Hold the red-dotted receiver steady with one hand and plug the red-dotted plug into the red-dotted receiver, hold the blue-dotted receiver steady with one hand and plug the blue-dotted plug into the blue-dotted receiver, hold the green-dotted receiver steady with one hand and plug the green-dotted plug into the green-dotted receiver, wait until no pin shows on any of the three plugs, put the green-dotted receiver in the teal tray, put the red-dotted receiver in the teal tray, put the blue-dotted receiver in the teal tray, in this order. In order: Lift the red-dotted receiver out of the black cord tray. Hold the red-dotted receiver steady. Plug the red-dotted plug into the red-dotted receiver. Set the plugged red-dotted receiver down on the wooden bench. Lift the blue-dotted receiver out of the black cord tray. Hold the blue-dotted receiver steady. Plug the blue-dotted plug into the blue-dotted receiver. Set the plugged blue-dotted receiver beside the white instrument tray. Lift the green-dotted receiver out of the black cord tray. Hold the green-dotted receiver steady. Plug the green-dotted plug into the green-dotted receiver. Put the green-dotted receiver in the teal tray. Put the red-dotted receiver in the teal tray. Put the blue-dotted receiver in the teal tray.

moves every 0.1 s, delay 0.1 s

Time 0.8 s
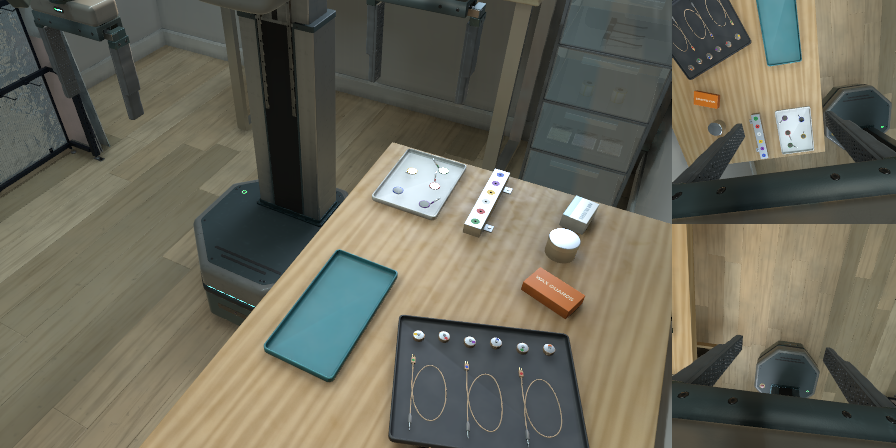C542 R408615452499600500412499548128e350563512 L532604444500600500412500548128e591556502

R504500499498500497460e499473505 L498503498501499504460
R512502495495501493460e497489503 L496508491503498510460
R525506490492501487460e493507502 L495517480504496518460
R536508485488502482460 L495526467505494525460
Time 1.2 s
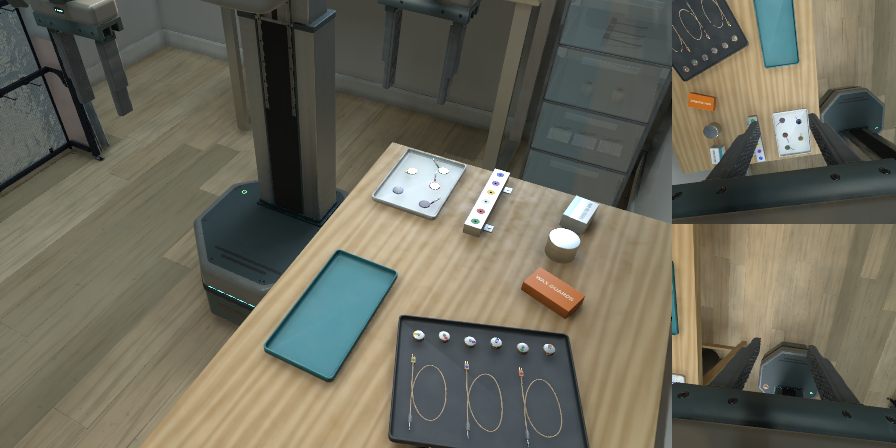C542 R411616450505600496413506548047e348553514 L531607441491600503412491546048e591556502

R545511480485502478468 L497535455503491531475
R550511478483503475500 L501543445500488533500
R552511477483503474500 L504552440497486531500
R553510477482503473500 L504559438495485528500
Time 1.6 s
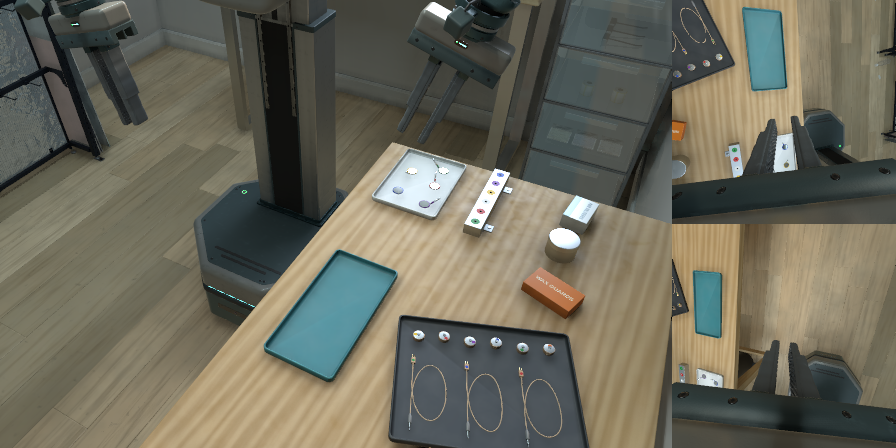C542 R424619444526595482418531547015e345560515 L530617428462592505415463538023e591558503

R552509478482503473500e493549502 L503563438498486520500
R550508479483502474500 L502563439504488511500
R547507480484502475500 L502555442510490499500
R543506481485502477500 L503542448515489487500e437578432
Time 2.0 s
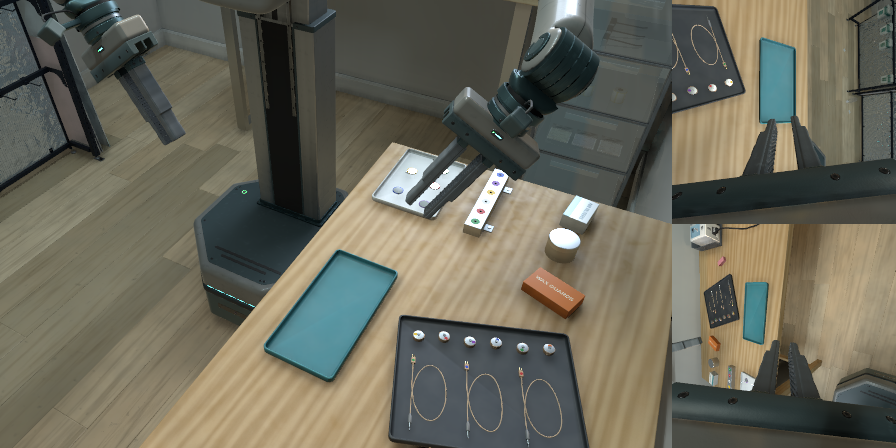C542 R440623437549579465432561541015e342575515 L532636408443582498421445526023e588572495

R541505483485502478500 L505529453517488477500e424558429
R542505483485502477500 L514517458512488465500e427532437
R545505482484503476500 L526511462504490455500e441510452
R547505481483503474500 L530519471497494456500
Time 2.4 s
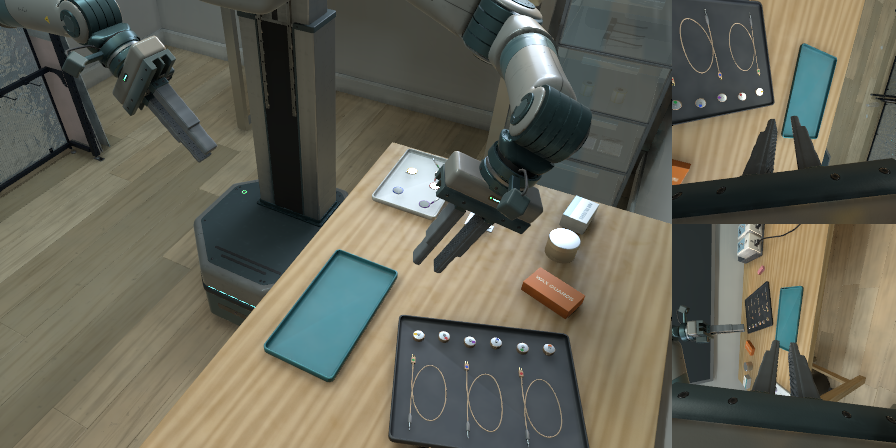C542 R454625430566559453450581531015e344590516 L535647392463593507408463508023e568593475

R549505481482503473500 L527535481493498466500
R549507481481503473500e541569510 L518548491494500479500
R548509480482503473500 L510554497496501489500
R546512480483503475500 L503547500
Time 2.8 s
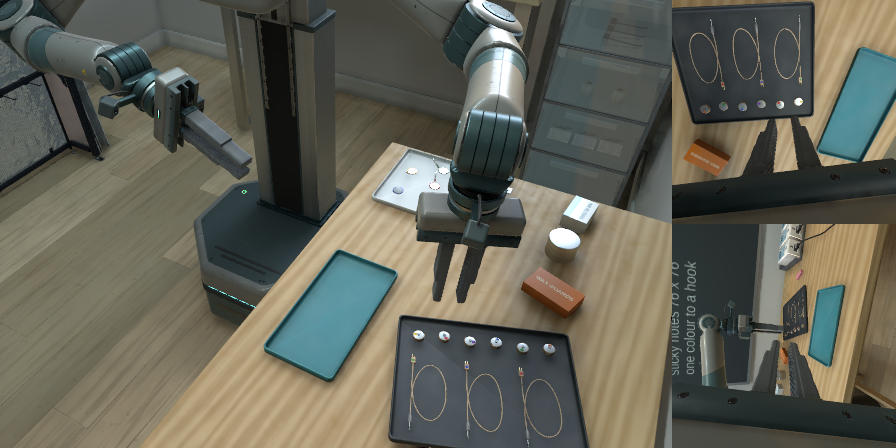C542 R469627423577528443476596516015e353612519 L543659386497600501400497506023e560595469

R543517480485504478500e549512490 L500538501
R538523480489503485500e550496484 L499524501
R533528482e550488482 L500512502
R526528485e545487484
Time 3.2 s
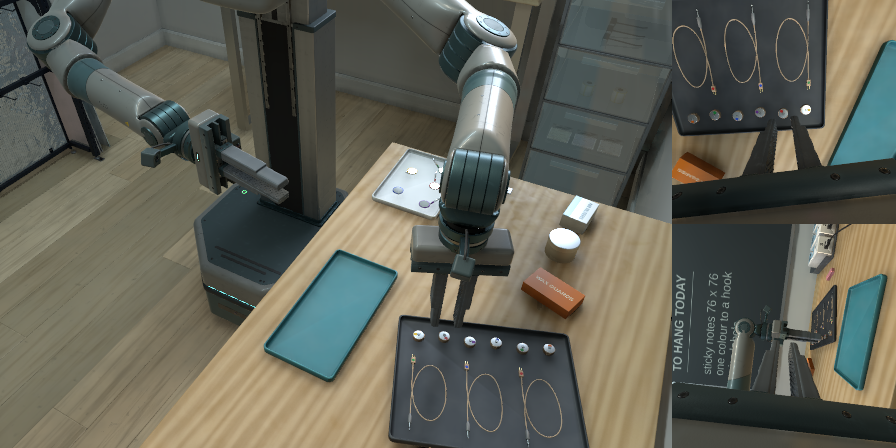C542 R483633416578502438499600502015e367619517 L543671385500600501400500507023e559600469

R519525489e538490488
R511517494e527494493
R505509497e517496496
Re509497498
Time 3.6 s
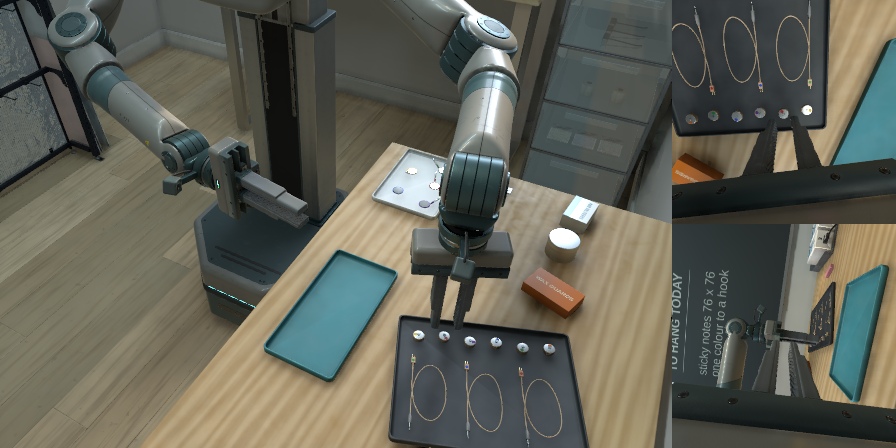C542 R489641412579500438500600500015e379616513 L543671386500600500400500507023e559601470

hold
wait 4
R500498503
R499498504 L499497502
L499496503
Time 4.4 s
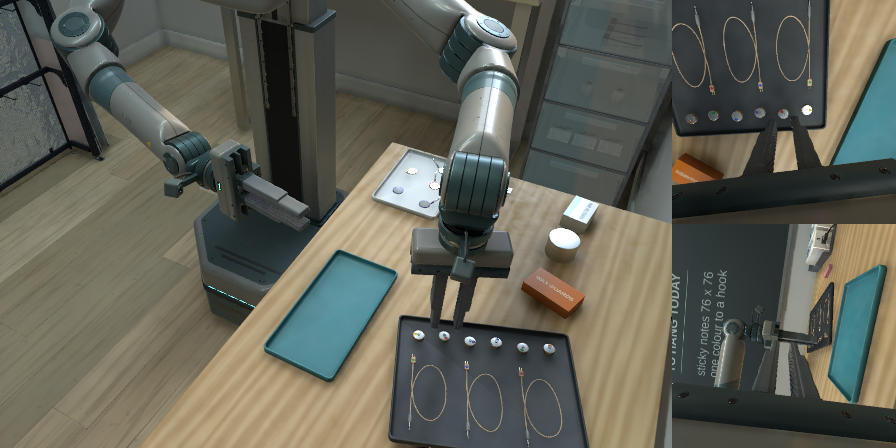C542 R490642412578500438500600500015e380616513 L543671386500600500400500507023e559601470

R499498504
hold
hold
hold
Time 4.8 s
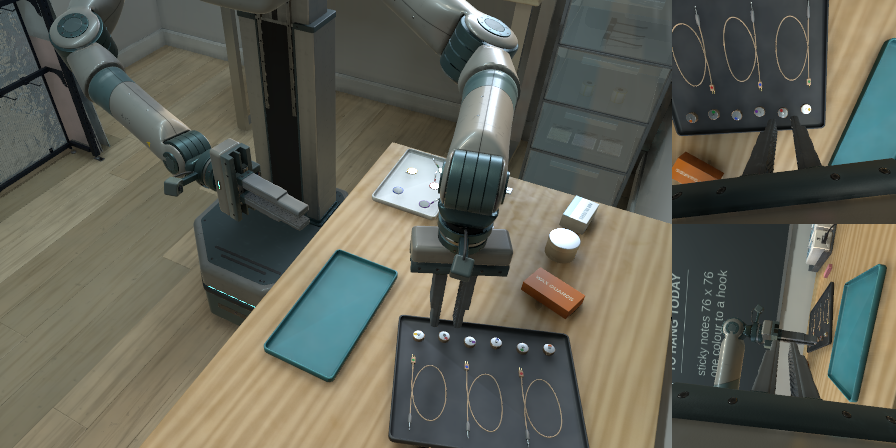C542 R489642413578500438500600500015e379616513 L543671386500600500400500507023e559601470

L500499501
L499501501
L499503500499499500500
L499505500
L499506499499498500500
L499506499
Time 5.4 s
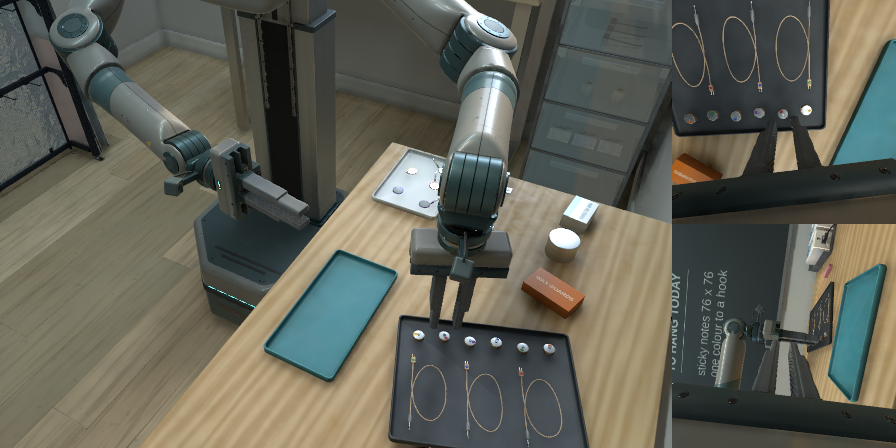C542 R489642413578500438500600500015e379616513 L543672386500600500400500506023e559601470

L499506500
L499506501
L500506501
L500506501
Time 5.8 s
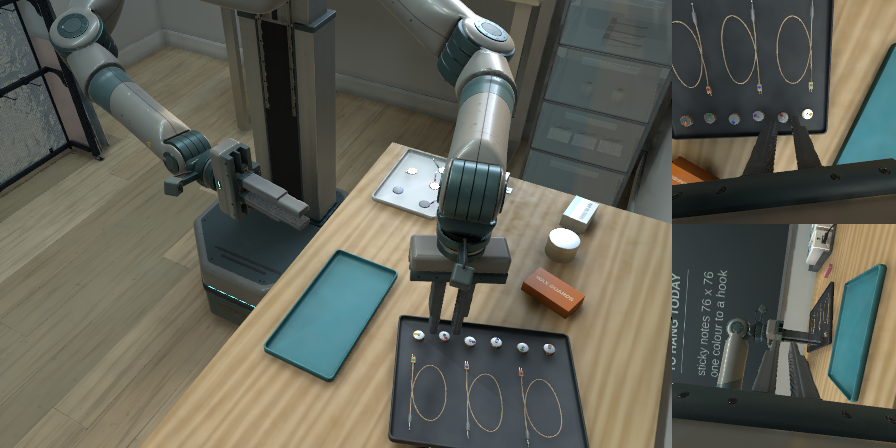C542 R489642413578500438500600500015e379616513 L543674385500600500400500505023e558602470

L500505501
hold
L500502502
L500501502
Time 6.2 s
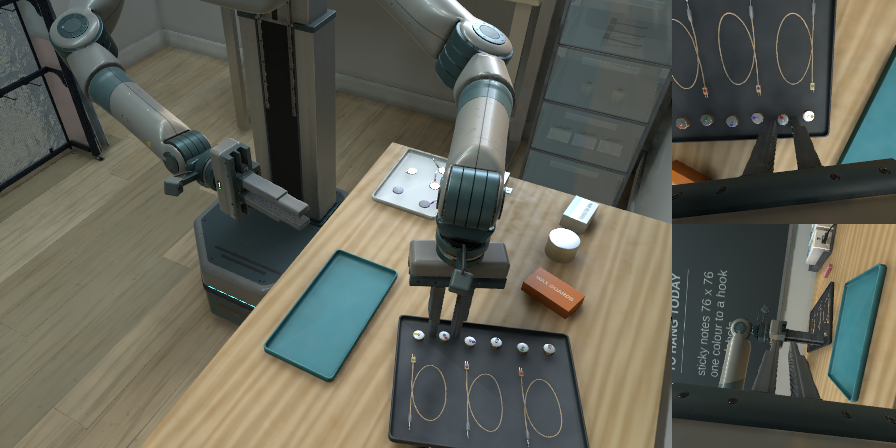C542 R489642413578500438500600500015e379616513 L543677385500600500400500505023e558603470

L500501502
L499501501
hold
L500498502
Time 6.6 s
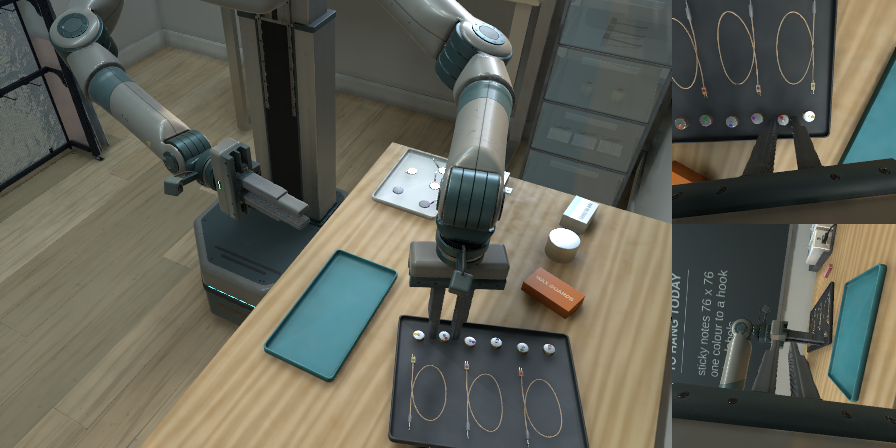C542 R489642413578500438500600500015e379616513 L543677385500600500400500505023e557603470

hold
hold
hold
hold
L499499501
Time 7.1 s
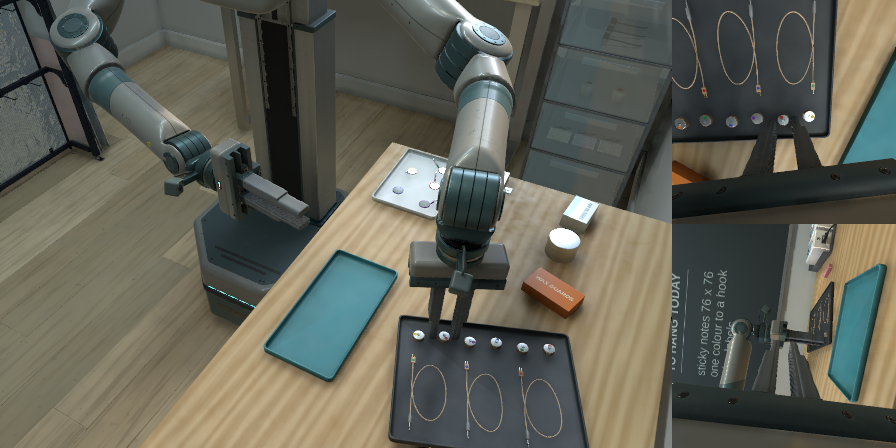C542 R489642413578500438500600500015e379616513 L543677385500600500400500505023e558603470

hold
L499498501
L499497501
L499497501501500500477
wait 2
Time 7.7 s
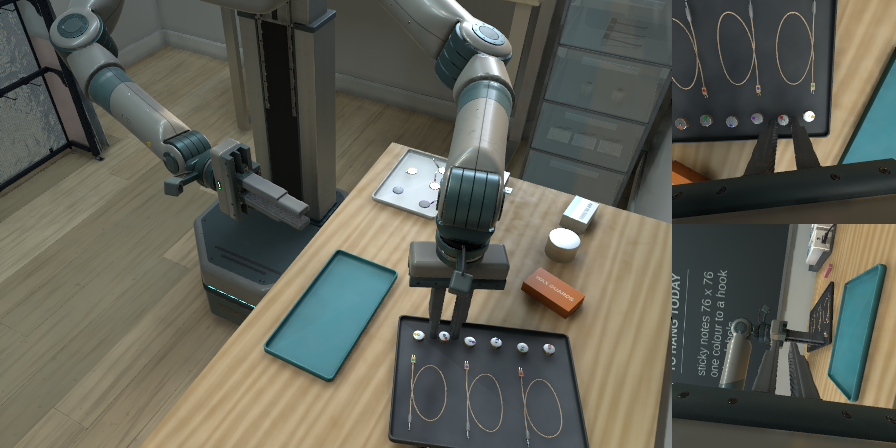C542 R489642413578500438500600500015e379616513 L543677385500600500400500505015e557603469

hold
hold
hold
L500500502
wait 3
L499487502
L498475502500502500500
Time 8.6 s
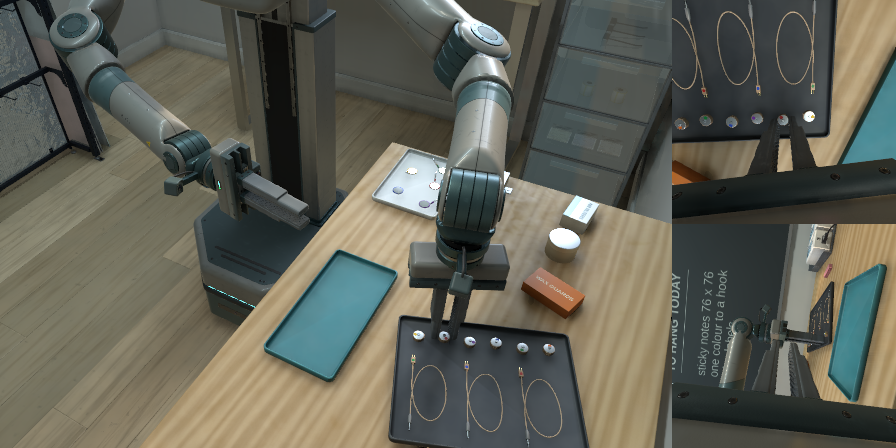C542 R489642413578500438500600500015e379616513 L543677385500600500400500505016e557603469

L492461504499512500500
L486455507500525500500
L479454509500538500500
L475457511500547500500
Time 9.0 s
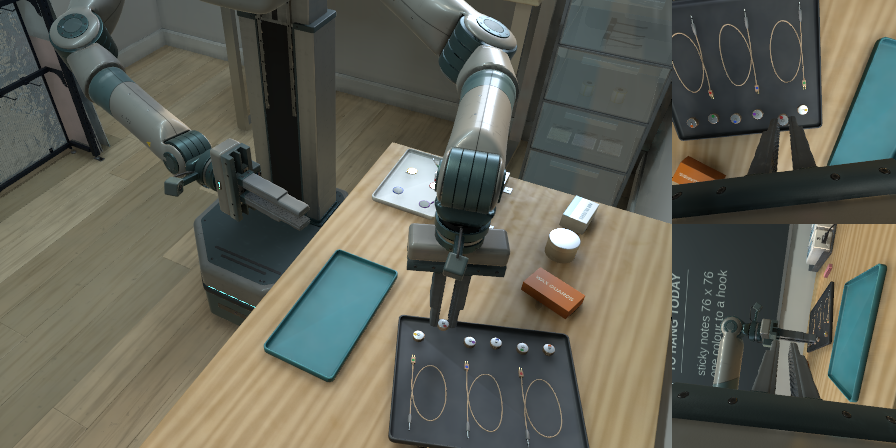C542 R489642413578500438500600500015e379616513 L540666386500600500402500520016e560599469

L472460512500552500500
L469463515501554500500
L466466516501554500500
L463470518501554500500
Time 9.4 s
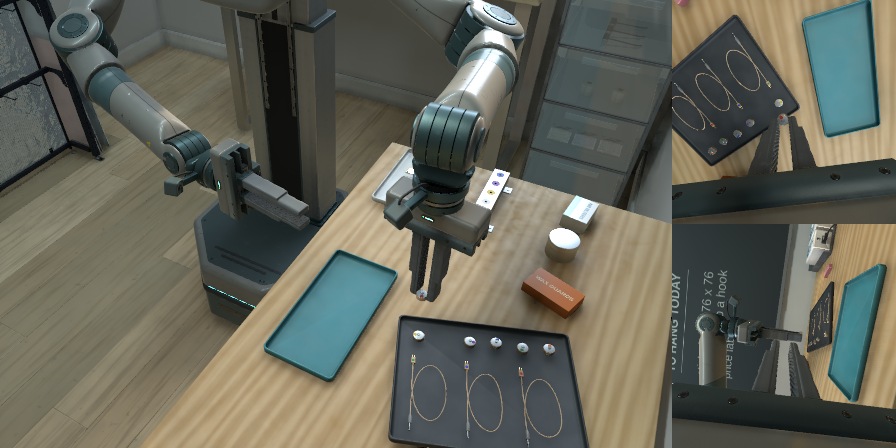C542 R489642413578500438500600500015e379616513 L531654389500600500428501569016e561595469

L460476520501554500500
L459481521501555500500
L457486522500555501500e494496494
L457488523500555501500
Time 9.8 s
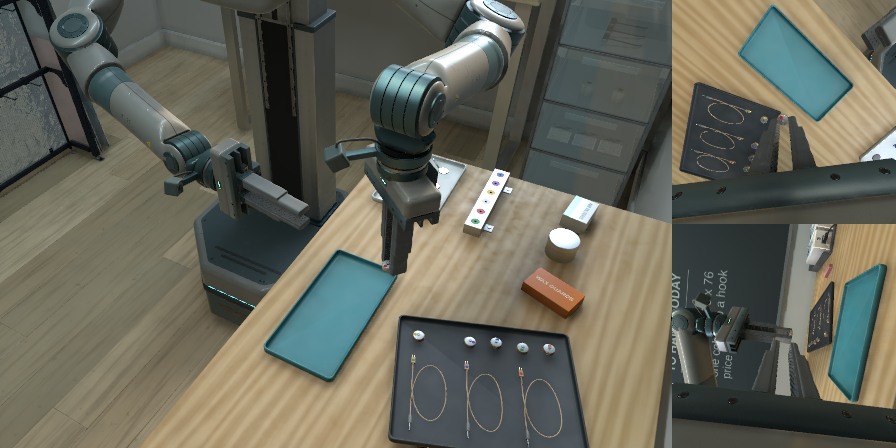C542 R489642413578500438500600500015e379616513 L521647394501600500472500596016e560594468

L456490523500554501500
L458491523501552500500
L460492522501546500500
L464493521501537500500
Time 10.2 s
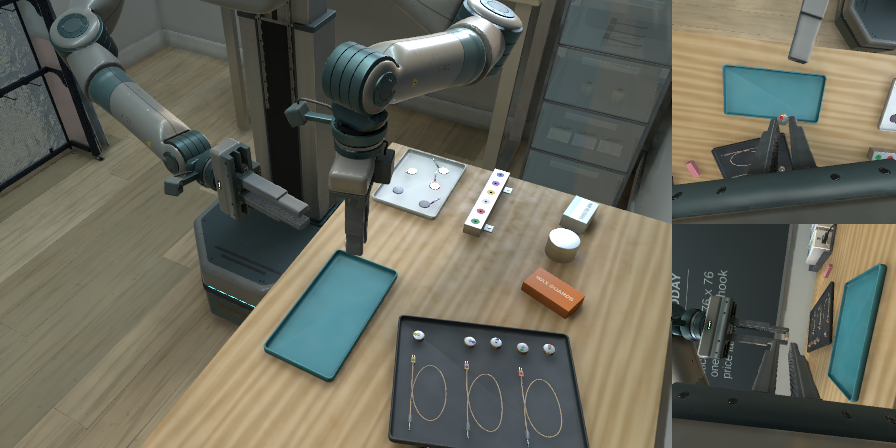C542 R489642413578500438500600500015e379616513 L507644401500600500532500595016e558593467

L468495520500524500500
L473497519500513501500
L477498518
L482499516
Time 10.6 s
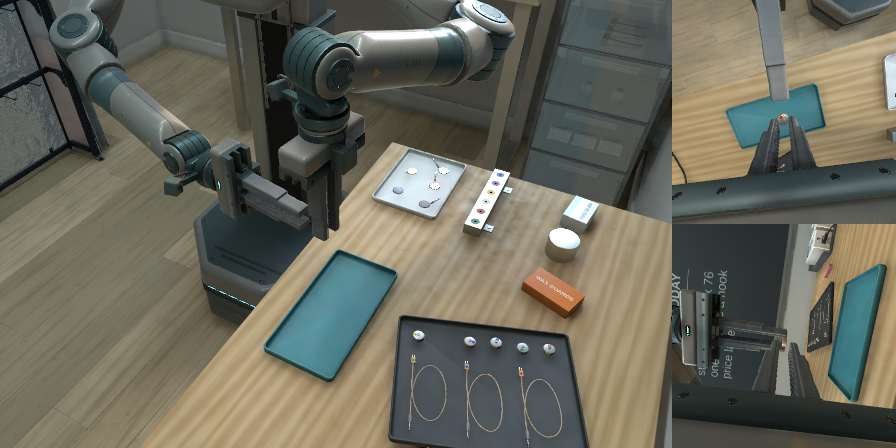C542 R489642413578500438500600500015e380616513 L497643407501600500561500579016e556594465

L488499511
R500498502500500500485
hold
hold
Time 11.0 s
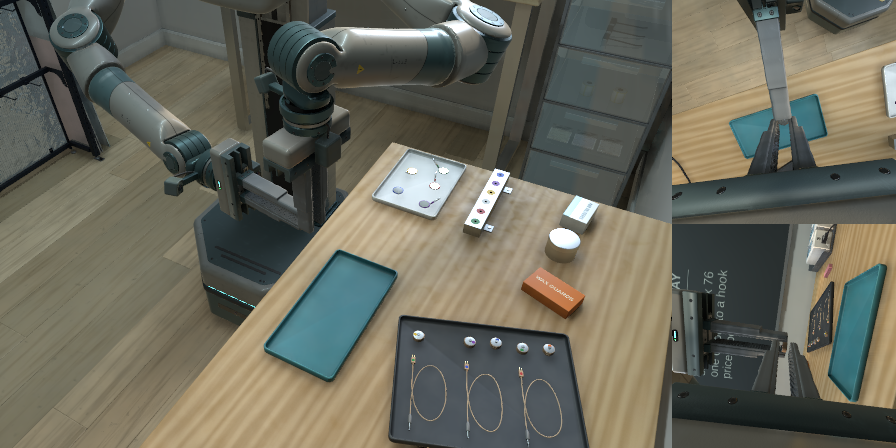C542 R489642413578500438500600500006e380616513 L492643410500600500562500578016e555595465

hold
L499499502
R500498502
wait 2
L499499502500500500514
L499499502500500500508
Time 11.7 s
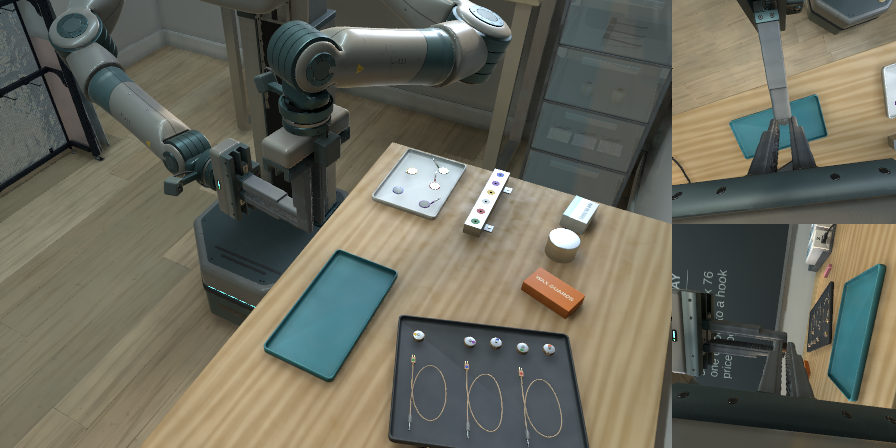C542 R489642413578500438500600500007e379616513 L492643411500600500562500578016e554595465

hold
hold
L505498497500499500496
L514497491
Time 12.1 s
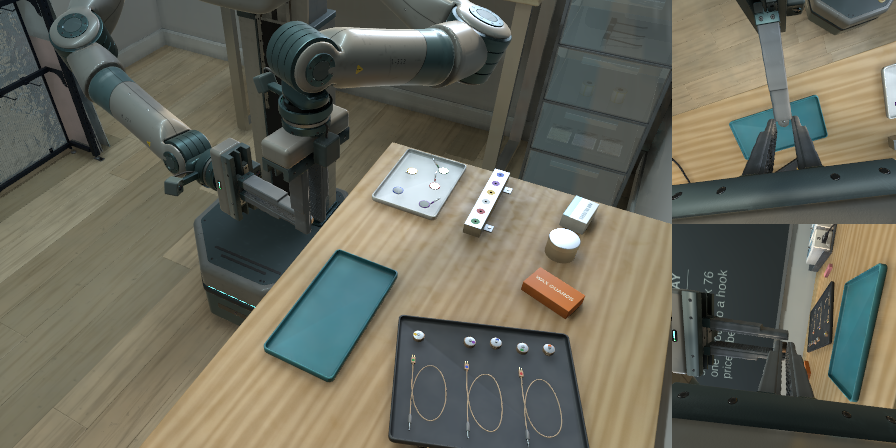C542 R490642413578500438500600500007e380616513 L492643411500600500562500578020e554595465

L526497483500493500500
L537499478501483501500
L545501474501473503500
L549502472501466504500
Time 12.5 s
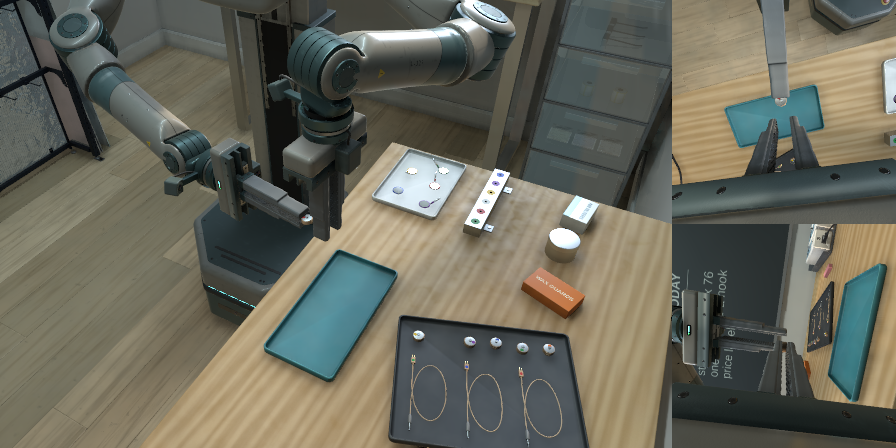C542 R489642413578500438500600500007e380616513 L500643405499600501554499584020e556594466

L552502471501463504500
L552502471501462504500
L552502471500462504500
L553503471499462504500
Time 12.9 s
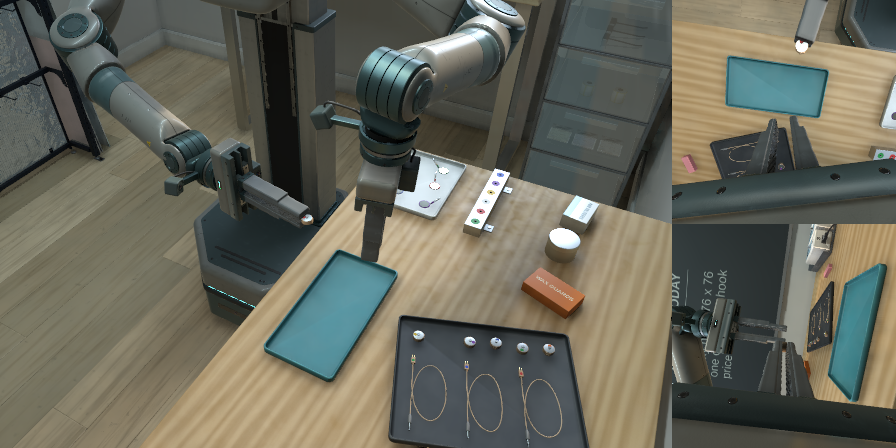C542 R489642413578500438500600500007e379616513 L516644395493600502516499599020e560592468

L553503470499462504500
L553503470498462504500
L553503469498462504500
L553502469497462504500
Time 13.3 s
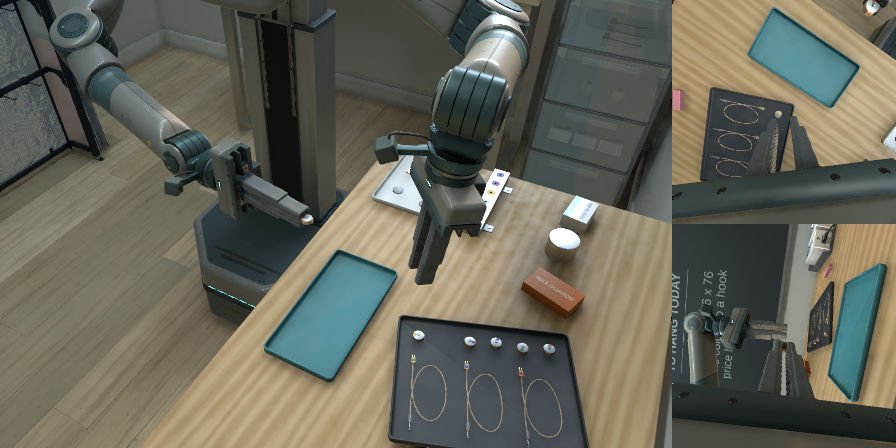C542 R489642413578500438500600500007e379616513 L533645385488599498475499597020e562591469

R499498502 L554503469497462503500
L553504469496461503500
L551511470496461502500
L547521473496461502500
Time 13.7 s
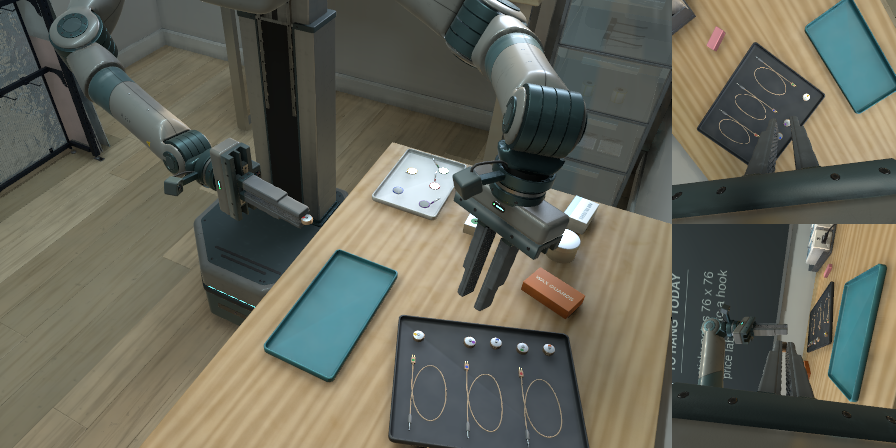C542 R489642413578500438500600500007e379616513 L550647375486599490437499578020e560590467

L540533477496462502500
L531543482495463501500
L523546487495466501500e491516498
L517544491495469500500
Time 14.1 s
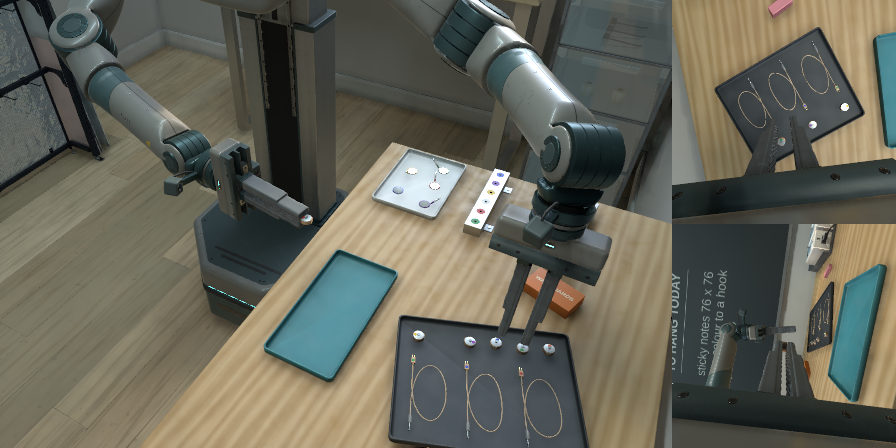C542 R489642413578500438500600500007e379616513 L563657367489598481411499546020e555591464

L514537494496474500500
L510529496497480500500
L506520498498486500500
hold
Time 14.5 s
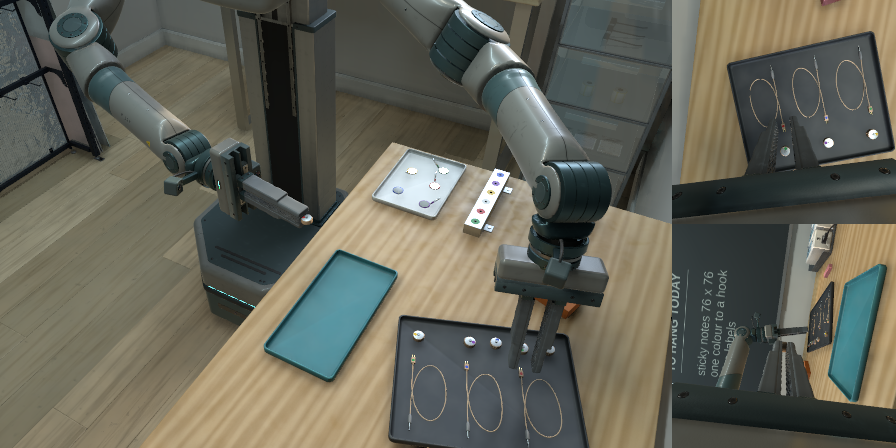C542 R489642413578500438500600500007e379616513 L568670365495597476402500519020e554596465

hold
L500499502
hold
hold
hold
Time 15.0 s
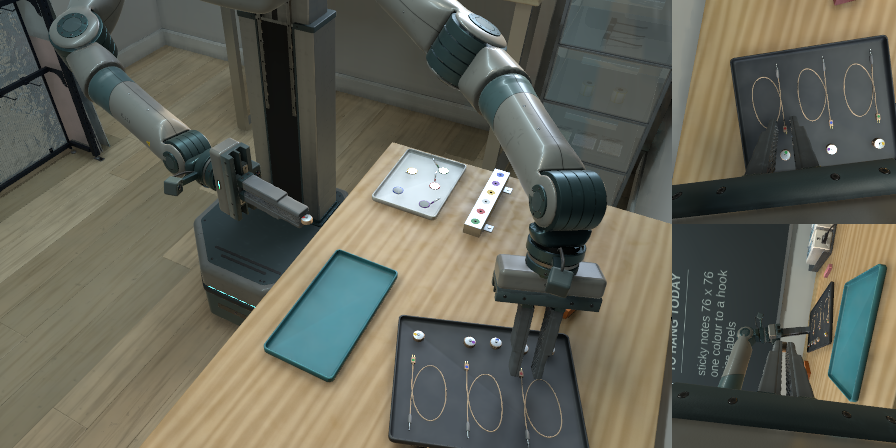C542 R489642413578500438500600500007e379616513 L568672364496597475401500515020e553598465

L499503503499500500493
L499508503
L500511504
L499510503
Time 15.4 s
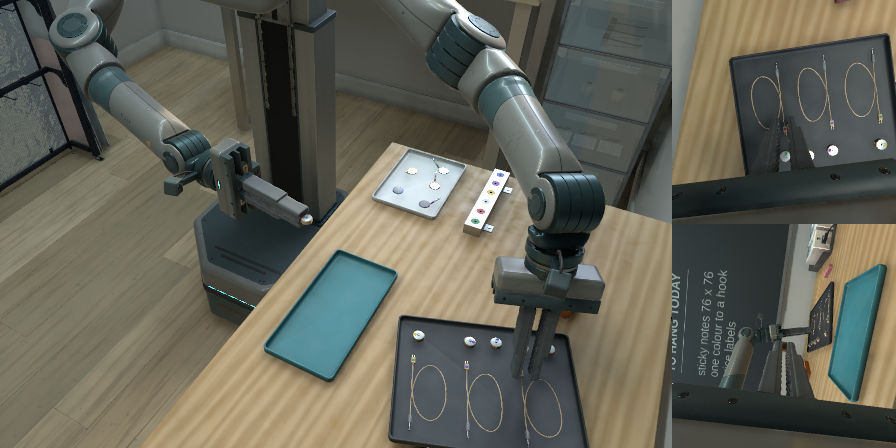C542 R489642413578500438500600500007e379616513 L568674364496597474401500515013e553598465

L499506503
hold
hold
hold
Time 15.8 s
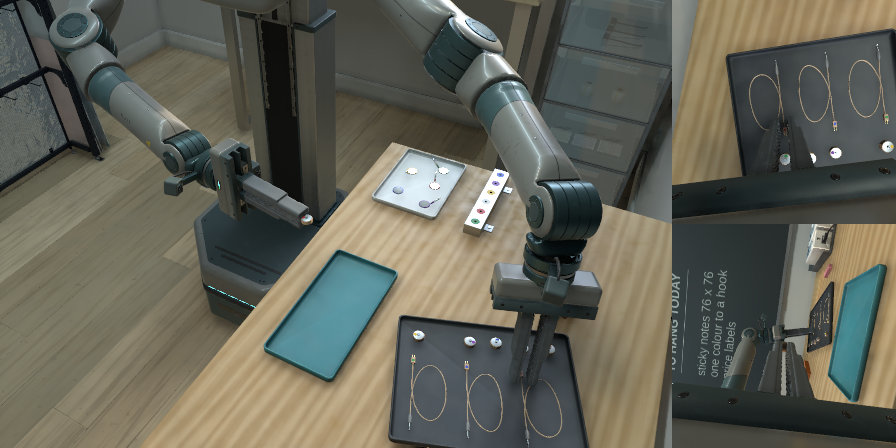C542 R489642413578500438500600500007e379616513 L568676364496597474401500515013e552600465

L499498503500500500487
hold
hold
hold
hold
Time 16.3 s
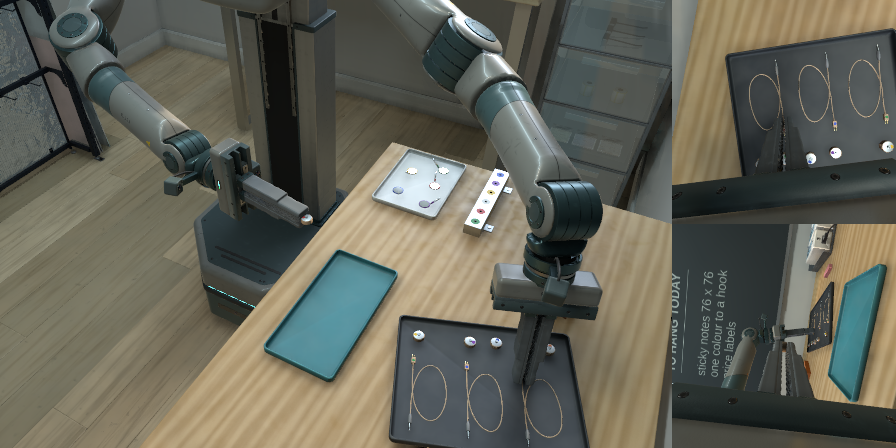C542 R489642413578500438500600500007e379616513 L568676364496597474401500515005e551599464

L499499503
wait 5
L498499504
hold
hold
hold
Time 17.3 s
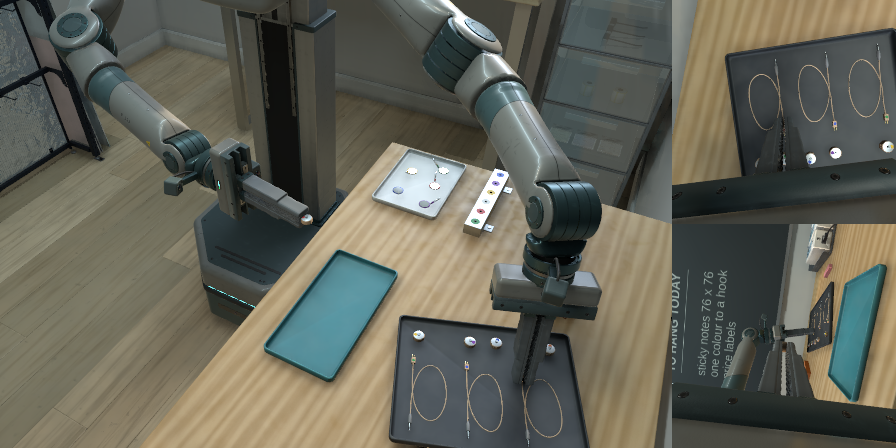C542 R489642413578500438500600500007e379616513 L568676364496597474401500515005e552600465

hold
L499487504499499499500
L499474504499498499500
L500453504498497499500
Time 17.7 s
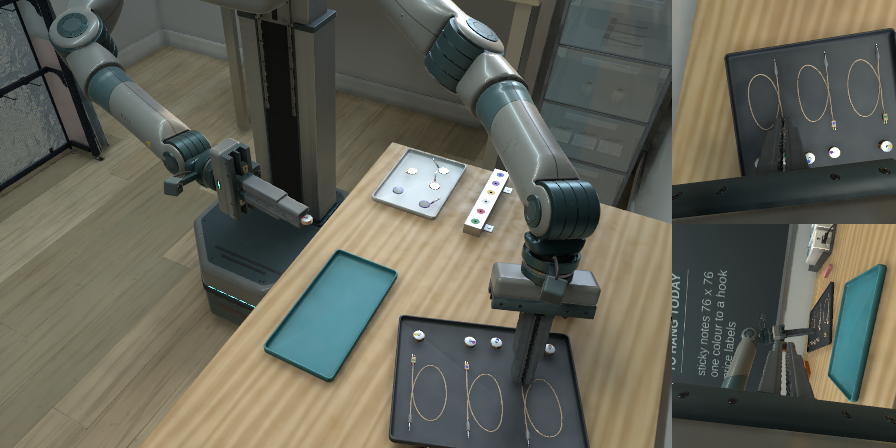C542 R489642413578500438500600500007e379616513 L568675364497597474401501514005e552600465

L501437505498496499500
L501425505498495498500
L500419505498494498500
L500416505498494498500e510469500
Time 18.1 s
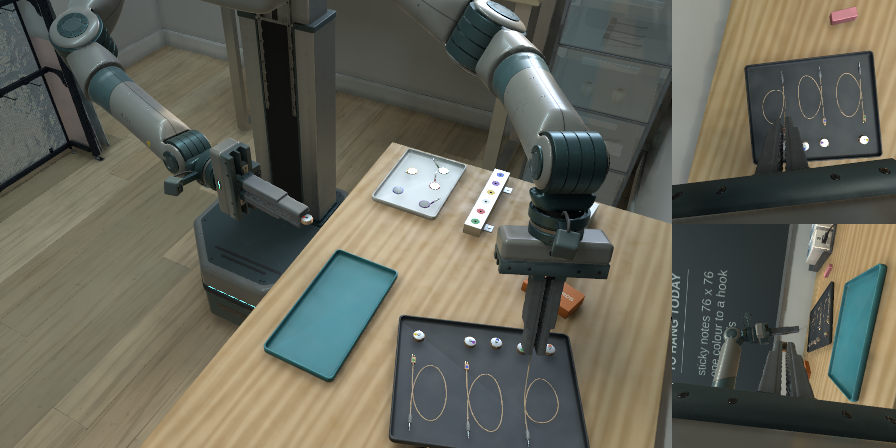C542 R489642413578500438500600500007e379616513 L568656365500596472401503510005e561595469

L501415505498493498500e506468499
L502414506498493498500
L501415506498493497500
L502417506498494497500
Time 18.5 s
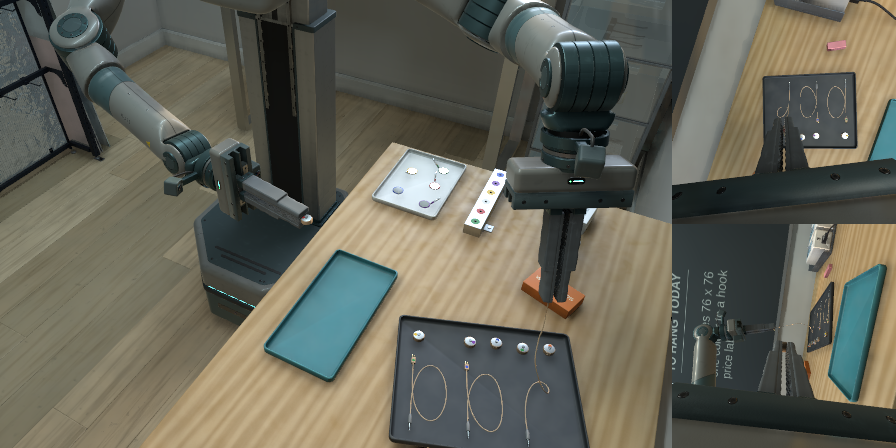C542 R489642413578500438500600500007e379616513 L569630366504595470400505502005e565585470

L501420506498494497500
L501425505499494497500
L501430506499494498500
L501438510499494498500
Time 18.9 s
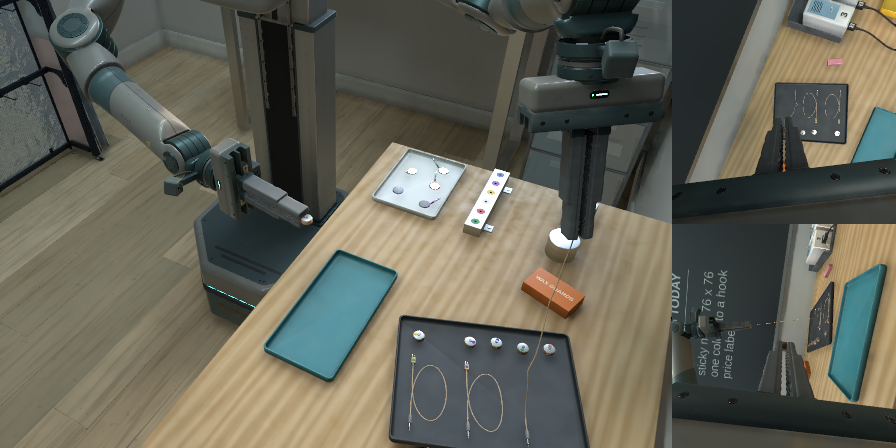C542 R489642413578500438500600500007e379616513 L569605367509594469400508496005e563576468

L501448518498493499500
L502462531497488501500
L503476543496482504500
L503487552495476507500e541508535
